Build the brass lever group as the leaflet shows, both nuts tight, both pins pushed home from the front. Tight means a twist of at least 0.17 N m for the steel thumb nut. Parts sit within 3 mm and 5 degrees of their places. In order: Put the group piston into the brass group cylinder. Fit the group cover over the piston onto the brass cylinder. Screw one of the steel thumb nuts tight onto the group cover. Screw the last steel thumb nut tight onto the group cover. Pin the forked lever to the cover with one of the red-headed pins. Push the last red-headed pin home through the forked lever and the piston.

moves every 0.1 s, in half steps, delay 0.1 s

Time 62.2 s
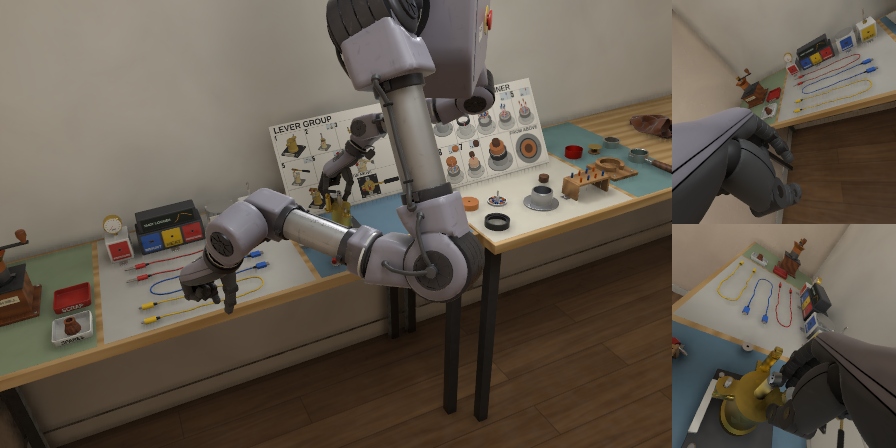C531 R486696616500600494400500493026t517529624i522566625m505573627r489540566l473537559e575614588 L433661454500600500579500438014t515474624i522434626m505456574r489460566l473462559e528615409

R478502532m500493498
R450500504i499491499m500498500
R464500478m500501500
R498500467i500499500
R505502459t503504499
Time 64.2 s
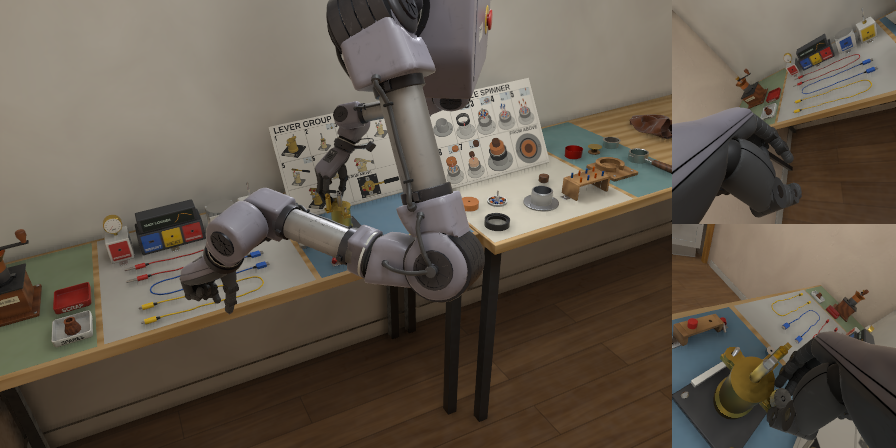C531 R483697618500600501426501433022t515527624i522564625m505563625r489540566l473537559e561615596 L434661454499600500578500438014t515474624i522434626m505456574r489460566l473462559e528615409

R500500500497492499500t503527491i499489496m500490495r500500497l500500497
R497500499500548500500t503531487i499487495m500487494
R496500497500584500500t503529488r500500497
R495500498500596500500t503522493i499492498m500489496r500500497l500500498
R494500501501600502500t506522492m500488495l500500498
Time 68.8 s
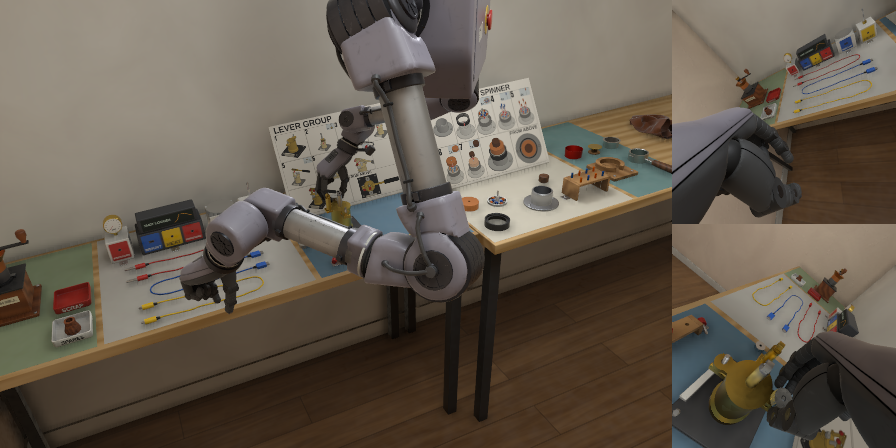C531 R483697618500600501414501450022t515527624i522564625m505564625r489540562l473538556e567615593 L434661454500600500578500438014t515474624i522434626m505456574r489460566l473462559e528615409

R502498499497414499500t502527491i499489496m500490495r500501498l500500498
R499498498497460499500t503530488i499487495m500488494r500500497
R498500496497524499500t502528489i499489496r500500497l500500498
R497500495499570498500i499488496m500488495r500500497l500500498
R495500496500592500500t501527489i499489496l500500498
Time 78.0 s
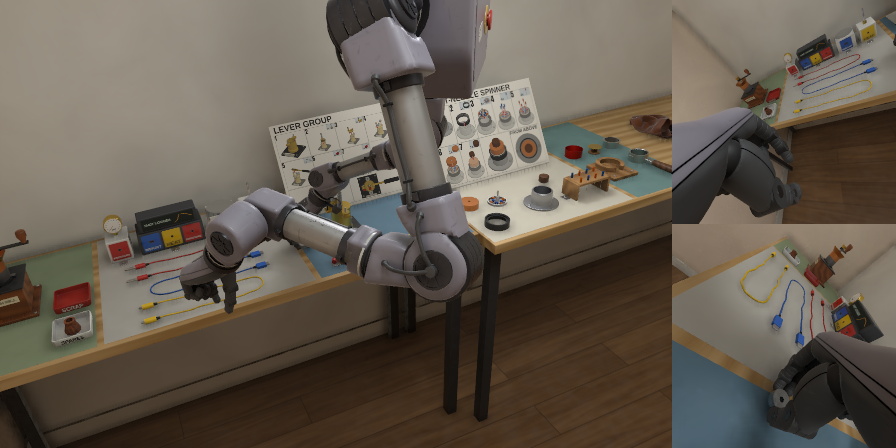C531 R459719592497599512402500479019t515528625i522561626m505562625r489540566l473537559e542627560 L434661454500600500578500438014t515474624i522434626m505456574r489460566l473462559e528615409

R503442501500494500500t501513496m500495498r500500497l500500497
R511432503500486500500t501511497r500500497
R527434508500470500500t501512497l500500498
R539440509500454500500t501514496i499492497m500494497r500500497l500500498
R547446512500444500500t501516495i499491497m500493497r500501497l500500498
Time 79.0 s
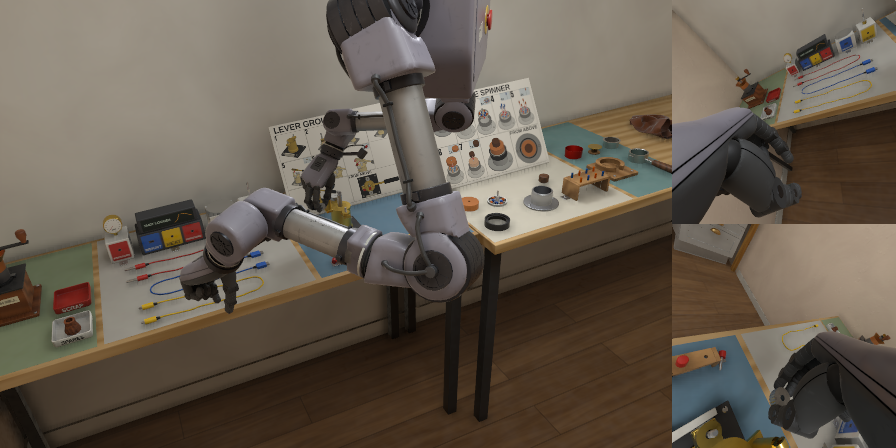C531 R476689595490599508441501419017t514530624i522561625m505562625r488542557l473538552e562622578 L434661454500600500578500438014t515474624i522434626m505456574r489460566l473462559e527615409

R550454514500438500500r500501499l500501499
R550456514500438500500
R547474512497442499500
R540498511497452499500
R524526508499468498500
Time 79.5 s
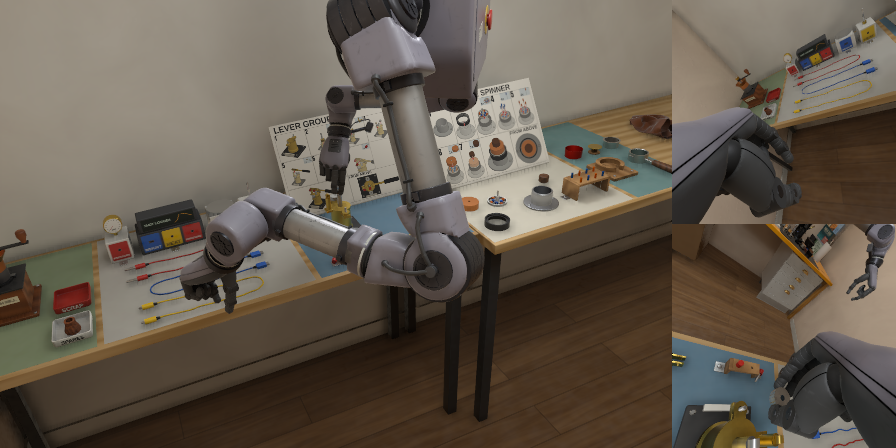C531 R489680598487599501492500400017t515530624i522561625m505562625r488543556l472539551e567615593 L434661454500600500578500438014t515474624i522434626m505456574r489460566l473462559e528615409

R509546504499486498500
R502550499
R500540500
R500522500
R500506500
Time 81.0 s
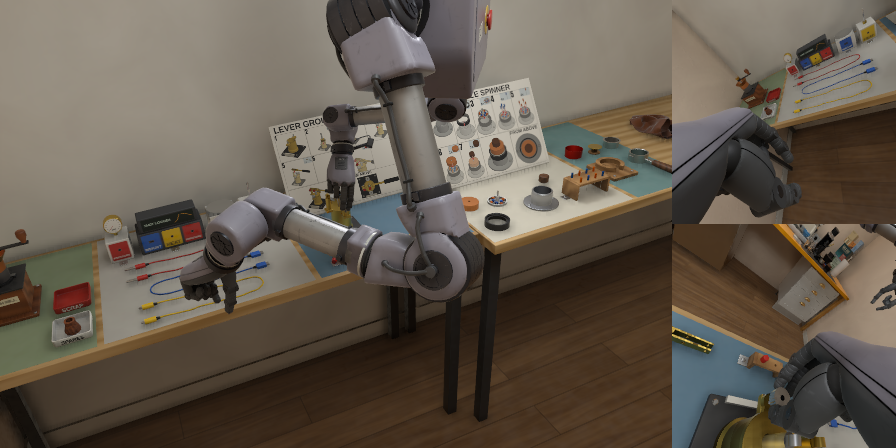C531 R492694600488599500502500400017t514530624i522561625m505562625r488543556l472539551e560619588 L434661454500600500578500438014t515474624i522434626m505456574r489460566l473462559e528615409

hold
R500506500t503520493i499489496m500492497l500501500
R500510500500504500500t504526490i499486495m500489496
R499508498500524500500t503523492i499488496m500491496
R501502497500546500500t503520493i499489496
R501500497500562500500t502518494i499490497m500493497
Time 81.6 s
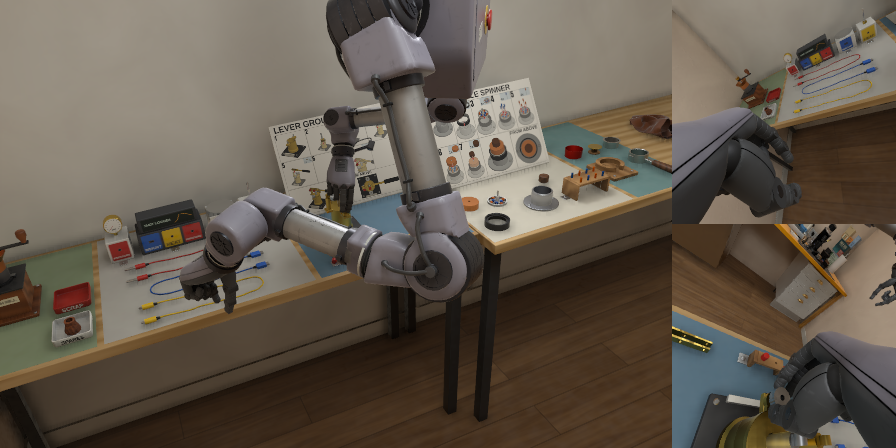C531 R492695600488599500495500400016t515530624i522561625m505561625r488543556l472540551e560619588 L434661454500600500578500438014t515474624i522434626m505456574r489460566l473462559e528615409

R499500498500568500500t502513496i499493498m500495498
R499500498500568500500t501505499i500498500m500498500
R498500496502558504500t501500500i500501500m500500501
R495504491508534511500t500499500m500501500
R493506483514514518500
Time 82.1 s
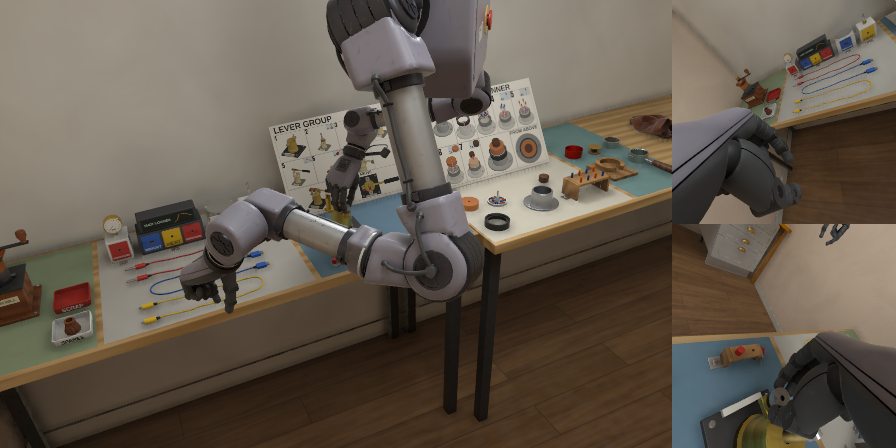C531 R491695599490599507442500418019t515529624i522562626m505562625r488543556l472540551e575615586 L434661454500600500578500438014t515474624i522434626m505456574r489460566l473462559e527615409

R498504471t500501500i500501500m500501500
R511502465t501502499i500503500m500503500
R531502490501500502500t502506499
R544502527t502508498
R515500542t501503500i500502500r500499503l500499502
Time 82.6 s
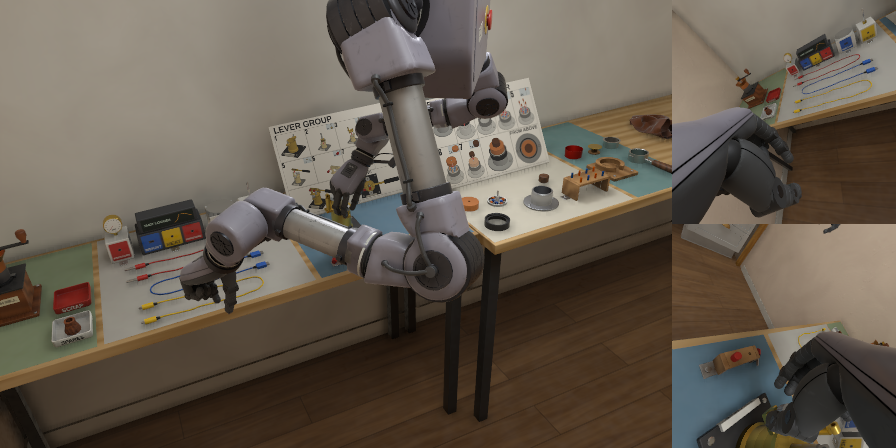C531 R494696595483598514437500423025t515525624i522565625m505565625r488543556l472540551e582614580 L434661454500600500578500438014t515474624i522434626m505456574r489460566l473462559e528615409

R477500533t500501500r500499505l500499504
R458500536r500499505l500499504
R462500540t500499500m500492498r500499503l500499503
R463500506i500495499m500493498
R464500467i499492499m500499500
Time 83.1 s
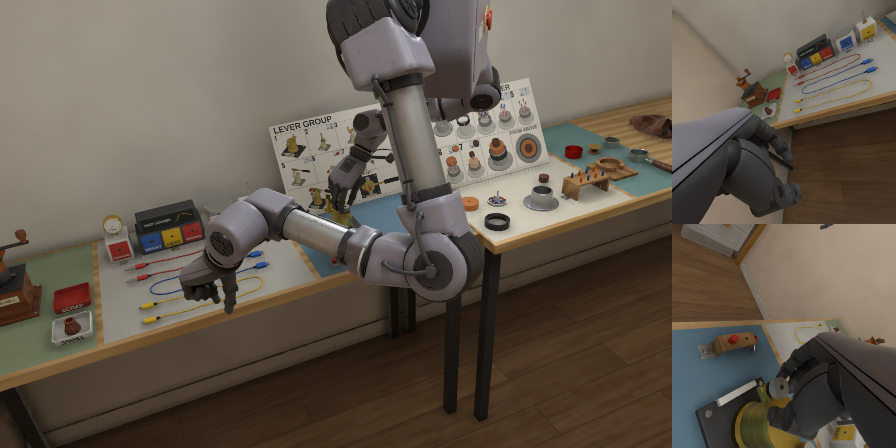C531 R490696603483597514437500422027t515528624i523573626m505566625r488541561l473539555e578613587 L434661454500600500578500438014t515474624i522434626m505456574r489460566l473462559e528615409

R491500457
R524500476i500499500m500502501r500499502l500499502
R534502475t502505500i500501500
R531502464t504506500m500501500r500500502
R537502489t505509499
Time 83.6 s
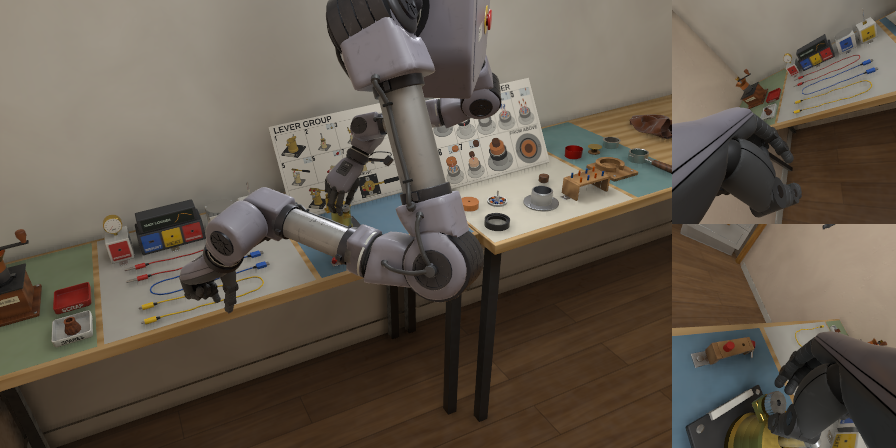C531 R490696597483597515437501422030t511520625i522566625m505565625r489540563l473538557e579616580 L434661455500600500578500438014t515474624i522434626m505456574r489460566l473462559e527615409

R544500527t504511499
R518498543t501504499r500500501
R476500531t500499500l500500501
R458500536t499498500r500500501
R461500541m500492498
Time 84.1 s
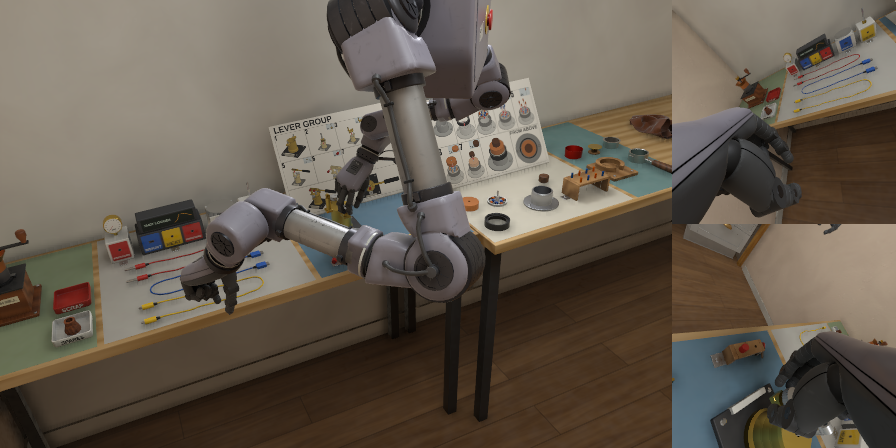C531 R495696599483598514437500422025t516529624i522566625m505573627r489540564l473538558e582612585 L434661454500600500578500438014t515474624i522434626m505456574r489460566l473462559e528615409

R463500506t499499500m500493498
R463500465i499491499m500499500
R491500457
R524500476i500499500m500502501r500500501
R534500475t503504500i500501500
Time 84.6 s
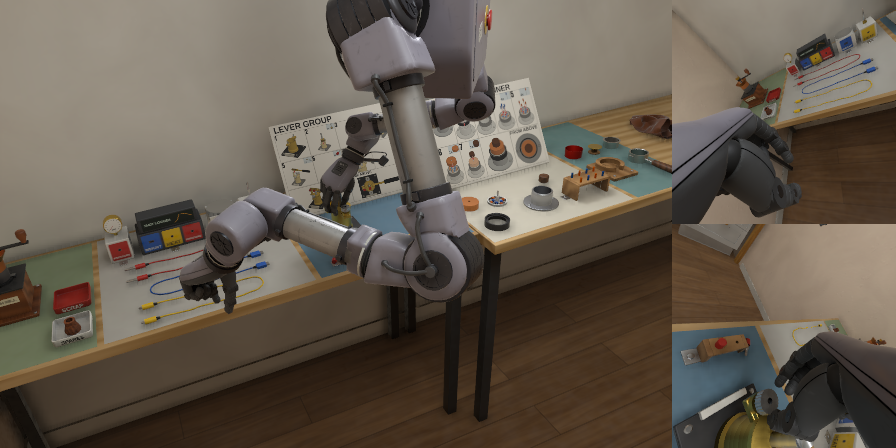C531 R486696599483597515437500422027t512524625i522565625m505565625r489540565l473538559e575617581 L433661454499600500578500438014t515474624i522434626m505456574r489460566l473462559e528615409

R531502465t505505500
R539502488t506509499
R544500524t505511499
R517498541t501504499
R477500533t499500500l500500501
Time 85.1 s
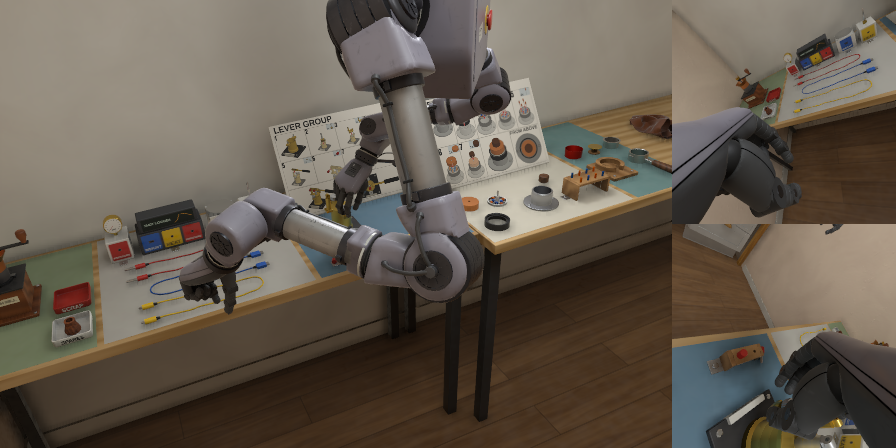C531 R496696597483597515437500422023t516528624i522566625m505566626r489540566l473538559e584612583 L434661454500600500578500438014t515474624i522434626m505456574r489460566l473462559e527615409

R458500536t498498500m500494498
R461500541m500492498
R461500507m500494498
R464500467i499492499m500499500
R491500457
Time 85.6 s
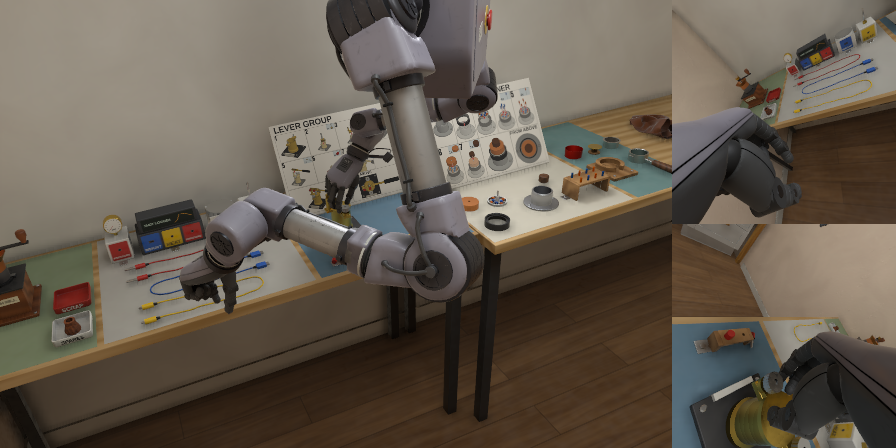C531 R489696603483597514437500422025t515528624i522569626m505565625r489540566l473538560e576615586 L434661454500600500578501438014t515474624i522434626m505456574r489460566l473462559e528615409

R523500474i500499499
R534502475i500501500
R531502465t506505499m500501500
R539502488t507509499
R543500525t505511499
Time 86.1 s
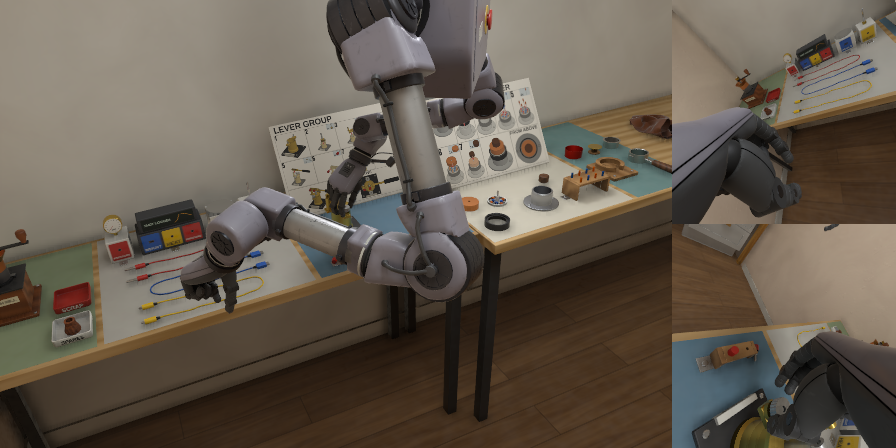C531 R492696595483597515437501422031t513520625i522566625m505566625r489540566l473538560e580615579 L434661454500600500578500438014t515474624i522434626m505456574r489460566l473462559e528615409

R518498543t501504500
R478500532t499500500
R458500536t498498500m500494499
R461500541m500492498
R463498506m500493498
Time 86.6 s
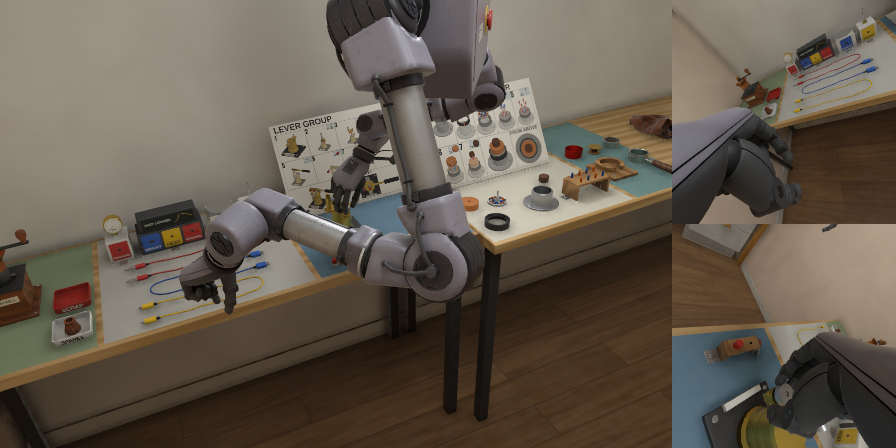C531 R492696601483598514437500422027t516529624i523571626m505570626r489540566l473538560e580613586 L434661454500600500578500438014t515474624i522434626m505456574r489460566l473462559e528615409

R463500465i499492498m500498499
R491500457m500501501
R524500476i500499500m500502501
R534502475
R531502465t505506500
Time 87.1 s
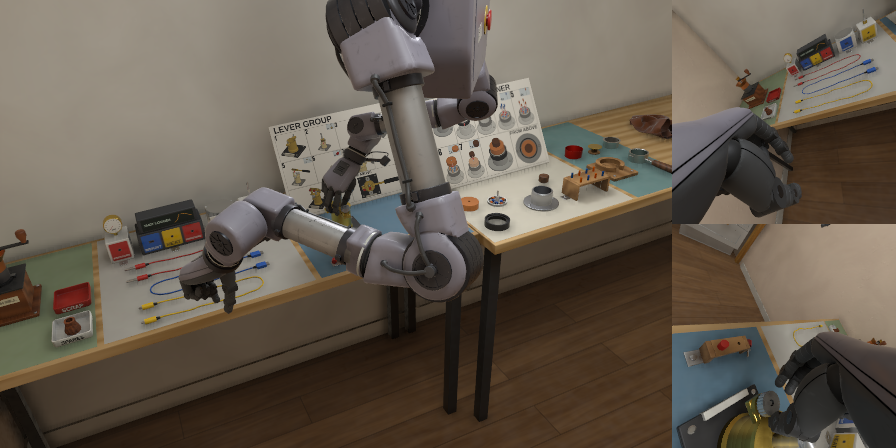C531 R488696598483597515437501422028t511523625i522566625m505566625r489540566l473538560e577616581 L433661455500600500578501438014t515474624i522434626m505456574r489460566l473462559e528615409

R539502488t506510499
R544500524t505511499
R517498541t501504499
R477500533t499499500
R456500537
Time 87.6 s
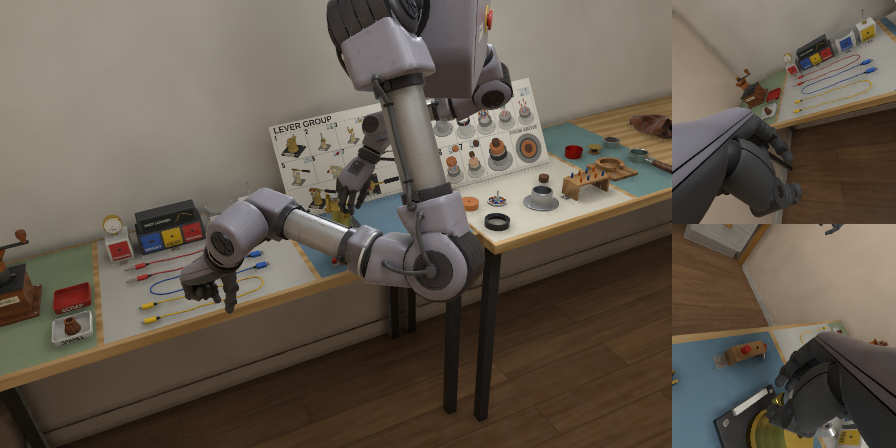C531 R497696599483598514437500422024t517530624i522566625m505572626r489540566l473538560e584611584 L434661454500600500578500438014t515474624i522434626m505456574r489460566l473462559e528615409

R461500541m500492498
R463500506m500494498
R464500467t500499500i499492498m500499499
R492500459i500496499m500501500
R523500474i500499500m500502501
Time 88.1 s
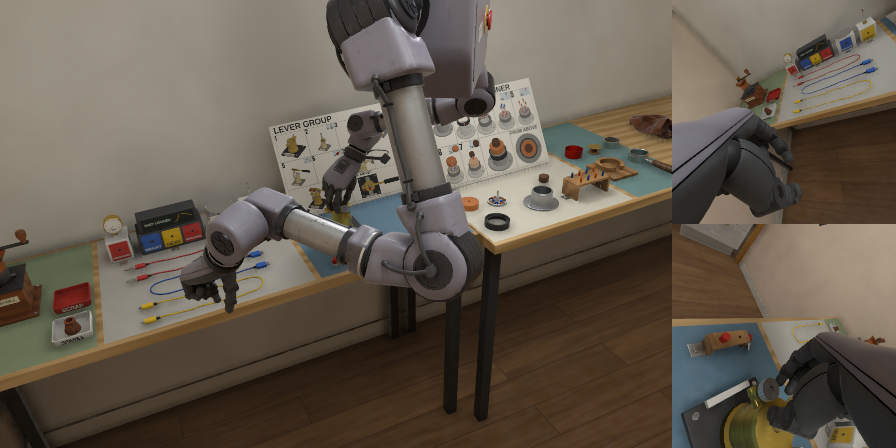C531 R487696600483598514437500422023t515528624i522566625m505565624r489540566l473538560e575616583 L434661454500600500578500438014t515474624i522434626m505456574r489460566l473462559e528615410

R536500474i500501501
R531500465t505506499
R537502489t506510499i500501500
R544500527t504511499
R520500542t500503500
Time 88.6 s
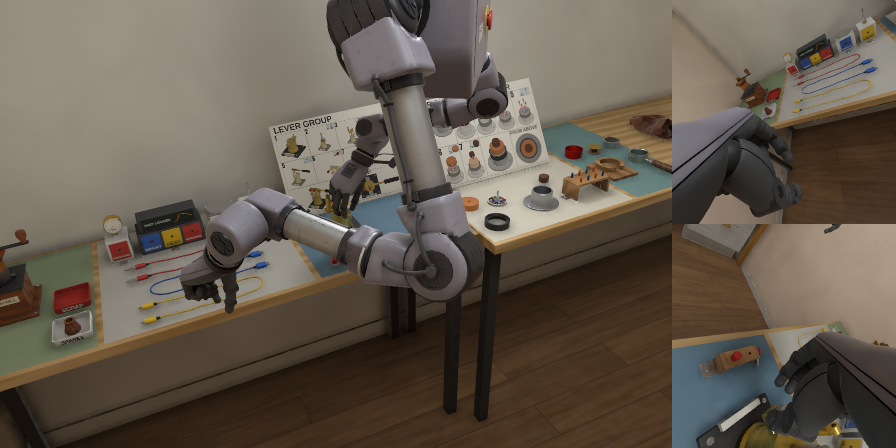C531 R493696595483597514437500422025t516526624i522566626m505567625r489540566l473538560e582614580 L434661454500600500578500438014t515474624i522434626m505456574r489460566l473462559e528615409

R478500532t499499500
R458500536t498497500m500493498
R462500540m500491498
R460500505i500495499m500493498
R460500467i499491499m500499500
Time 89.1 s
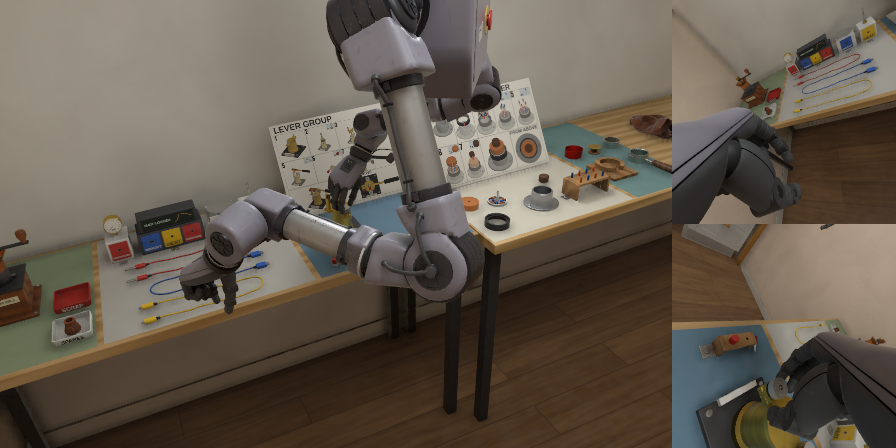C531 R491696603483597514437500422028t515528624i523574626m505567625r489540566l473538560e578613587 L434661454500600500578500438014t515474624i522434626m505456574r489460566l473462559e528615409

R472500460
R490500485i500499500m500502501
Ri500501500
Rt502504500m500501500
R503500496t502505500
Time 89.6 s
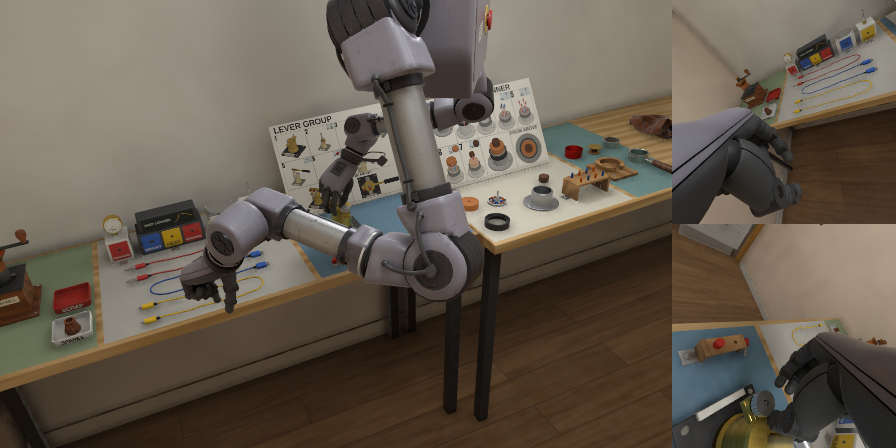C531 R485696599483597515437501422027t514524624i522566625m505566625r489540566l473538560e574617581 L434661454500600500578500438014t515474624i522434626m505456574r489460566l473462559e528615409

R518500495
R534502491t503506499
R537502476t504506499
R535502463t507507499
R541502487t508511499
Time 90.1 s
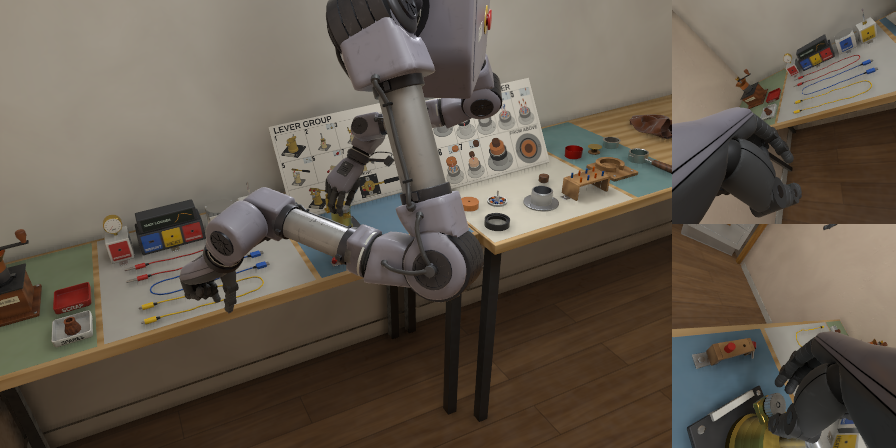C531 R491696597483597515437501422031t511520625i522566625m505566625r489540566l473538560e578616580 L434661455500600500578500438014t515474624i522434626m505456574r489460566l473462559e527615409

R543500525t506512498
R516498543t500502499
R478500532t498497500
R460500535t497496501m500492499
R462500540t498497501m500491498
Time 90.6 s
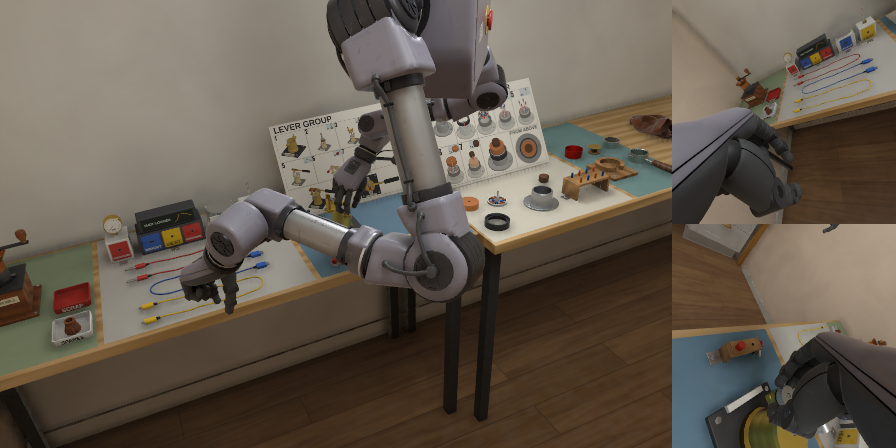C531 R493696600483598514437500422025t517530624i522568626m505572626r489540566l473538560e582612585 L434661454500600500578500438014t515474624i522434626m505456574r489460566l473462559e528615409

R463500506m500493498
R463500465i499491499m500499500
R491500457m500502501
R524500476i500499500
R534502475i500501500
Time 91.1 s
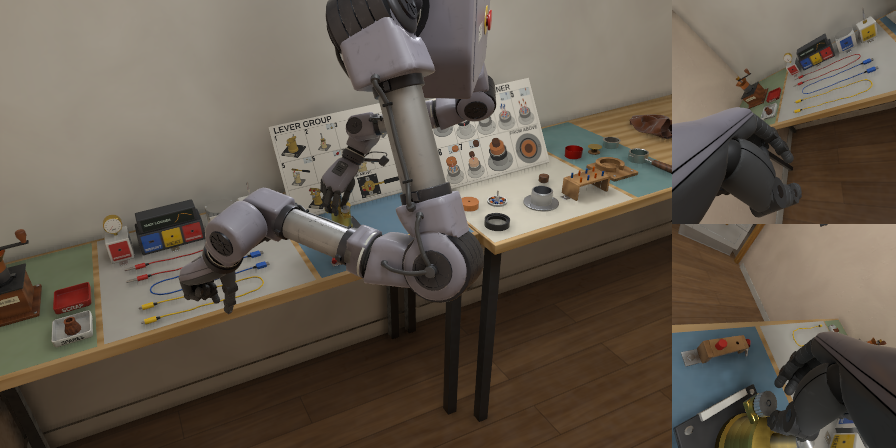C531 R487696599482597515437500422027t511524625i522565625m505565625r489540566l473538560e575617581 L433661454499600500578500438014t515474624i522434626m505456574r489460566l473462559e528615409

R531502465t505505499
R539502488t506509499
R546500523t506512498
R517500541t502505499
R477500533t499500500
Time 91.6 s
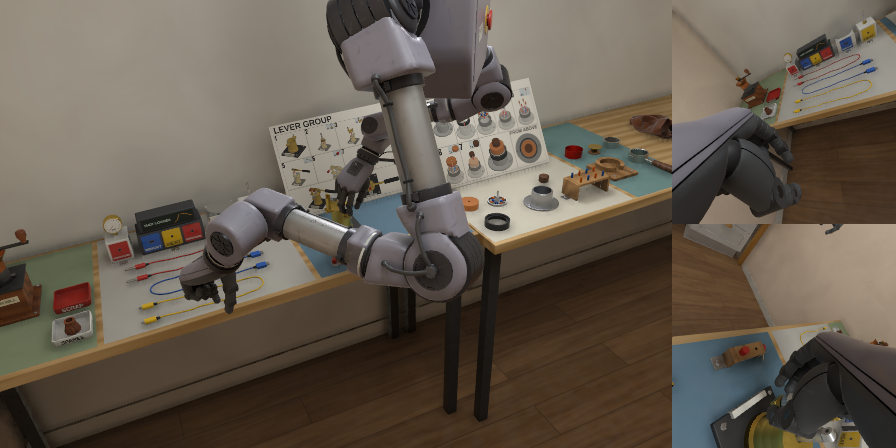C531 R497696598483598514437500422024t517529624i522566625m505571627r489540566l473538560e584612583 L434661454500600500578500438014t515474624i522434626m505456574r489460566l473462559e527615409

R459500538t498498501m500493498
R461498541m500491498
R459498508m500492497
R461500469i499491498m500498499
R491500457m500501500
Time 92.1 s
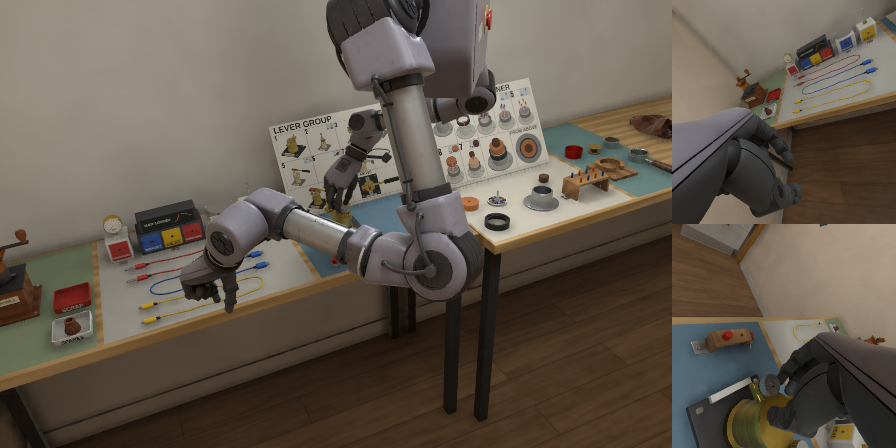C531 R487696602483597514437500422023t515528625i522568626m505564625r489540566l473538560e576615586 L434661454500600500578501438014t515474624i522434626m505456574r489460566l473462559e528615409

R523500474i500499500m500502501
R534500475t503504499m500502501
R533502464t506504499i500501500
R543502487t508508499i500501500
R544500524t507512498
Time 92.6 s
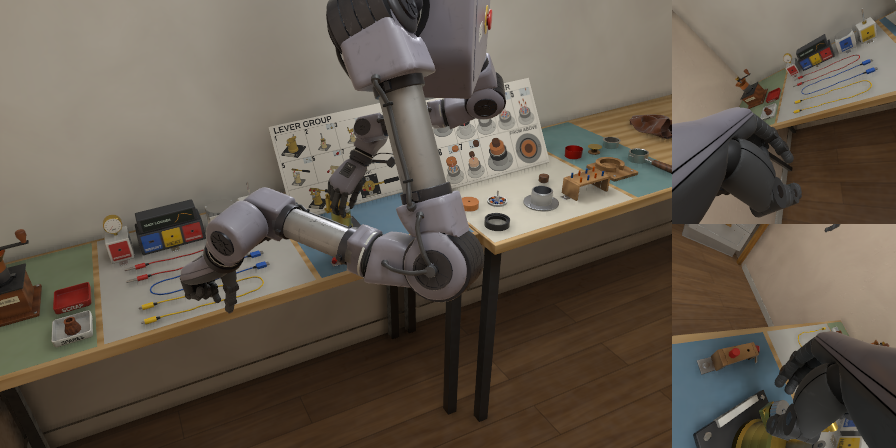C531 R493696595483597514437500422029t514522625i522566625m505566625r489540566l473538560e580615579 L434661454500600500578500438014t515474624i522434626m505456574r489460566l473462559e527615409

R515500542t501504499
R478500532t499500500
R461500537t498498501m500493498
R463498542t499497501i500501500m500492498
R470498516t499498500
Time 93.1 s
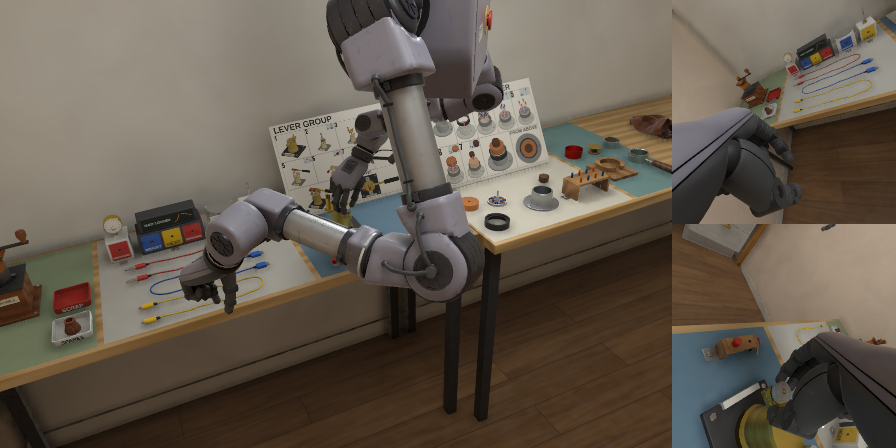C531 R492696602483598514437500422028t516528624i523573626m505569626r489540566l473538560e580613586 L434661454500600500578500438014t515474624i522434626m505456574r489460566l473462559e528615409

R481500481499496498500i499492499m500499500
R501502468493474490500i499493499m500501500
R517502480489448483500t500501500i500497500m500499500
R516498496493430488500t501500500i500496500m500495500
R509498500497424495500t501503500i500499500m500499500
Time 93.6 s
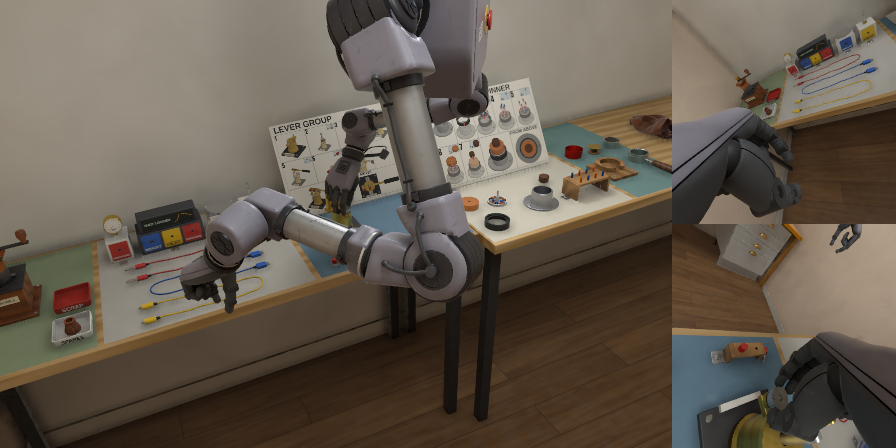C531 R491696599488599506459500409024t515526624i522565625m505565625r489540566l473538560e572616586 L434661454500600500578500438014t515474624i522434626m505456574r489460566l473462559e528615409

R503500501499434498500t501513497i500494498m500495498r500500499l500500498
R499500503499456498500t502525492i499489496m500491495r500500497
R499500498499504498500t503531488i499486495m500487494l500500497
R497500495499552498500m500487494r500500497
R496500493500584500500t502529488i499488496m500486494r500500497l500500498
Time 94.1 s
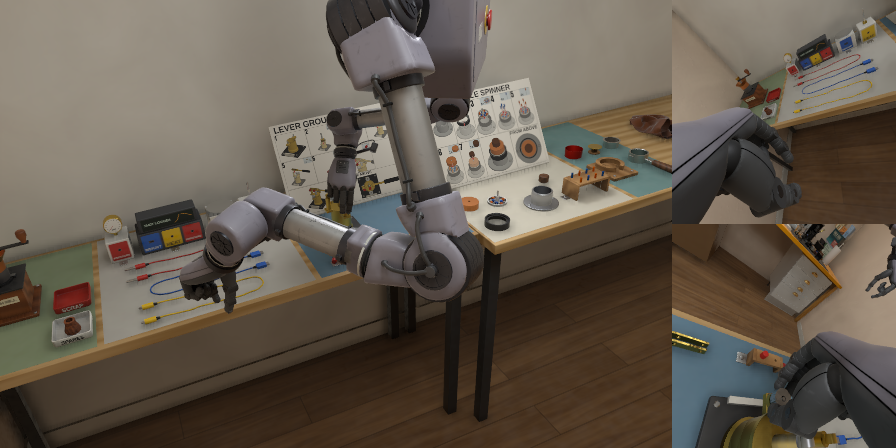C531 R492696599488599502486500401016t515531624i522560624m505562624r489540563l473538557e561619587 L434661454500600500578500438014t515474624i522434626m505456574r489460566l473462559e528615409

R495500494501598502500l500500498
R494500497501602502500t506529489i499491497m500487495r500500497l500500498
R492500497499602503500t508526490i499493498l500500498
R490500498501604502500t509523492i500494499m500489496r500501497l500501498
R491500500501602502500t507517495i500496499m500492497
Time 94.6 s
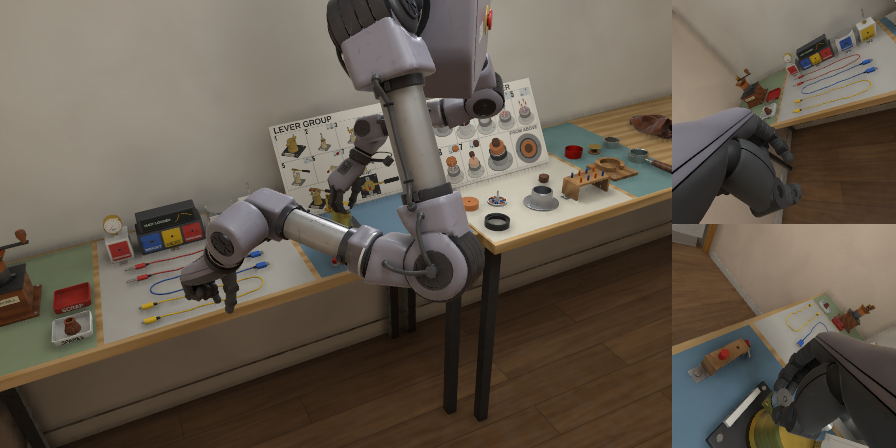C531 R492697599495599510415501448016t510530624i522559624m505563625r489541559l473538554e579615580 L434661454500600500578500438014t515474624i522434626m505456574r489460566l473462559e527615409

R491498505504592503500t501505499i500499500m500497499r500500501l500500501
R491498509504574503500t497499500i500503500m500499500
R494498510504516503500t496497500m500499499
R500498509503456501500i500503500m500500499
R504498507502418499500t497500499i500503500
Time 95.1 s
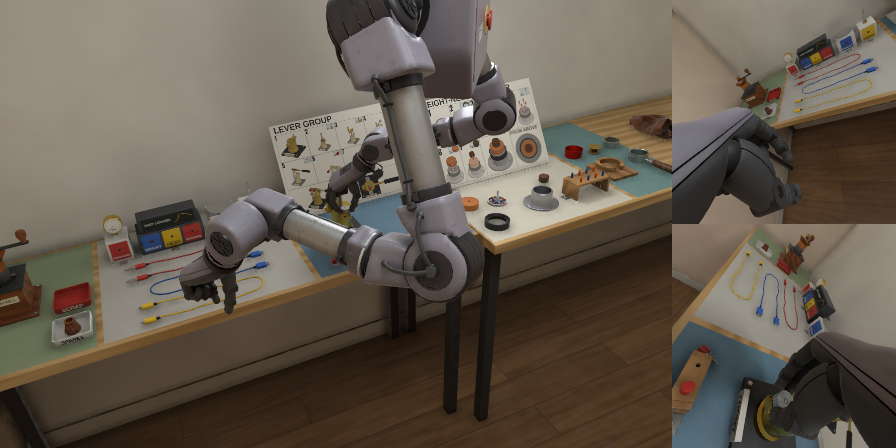C531 R491697598499599511400500494019t513528624i522559624m505564625r488541559l473538555e582618561 L434661454500600500578500438014t515474624i522434626m505456574r489460566l473462559e528615409

R502500504500404500500t498498499i500504500m500503500
R504500503500398500500
R502498504498396501500t504500501i500503502m500500501r500499507l500500505
R502498504498396501500t505499501i500501502m500496501
R502498504498396501500i500499501l500500504
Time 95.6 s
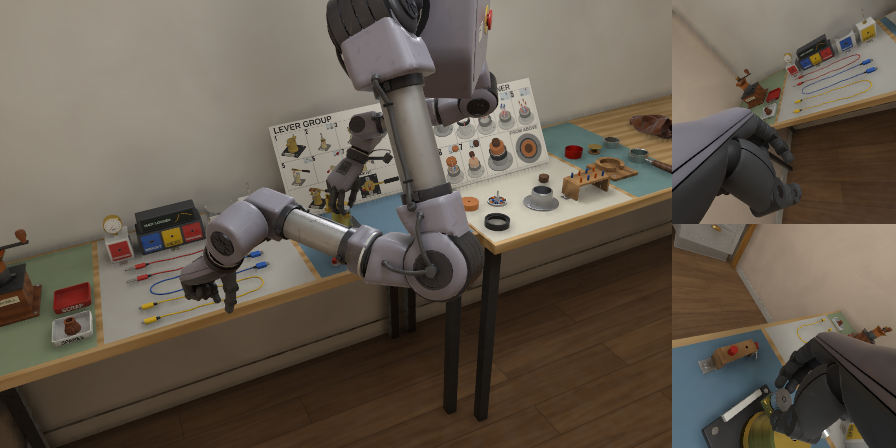C531 R491697599490599508440501420025t512526624i522565625m505566625r489540563l473538557e576615583 L434661454500600500578500438014t515474624i522434626m505456574r489460566l473462559e528615409

R502498504497404499500t502502500i500499500m500499500
R501498502497424499500t501515497i500494498m500495498r500501499l500500499
R500498500499484498500t502526492i499489496m500490495r500500497l500500497
R501500497499544498500t503532487i499485494m500487493r500500497
R500500496500580500500i499487495m500488494r500500497l500500498
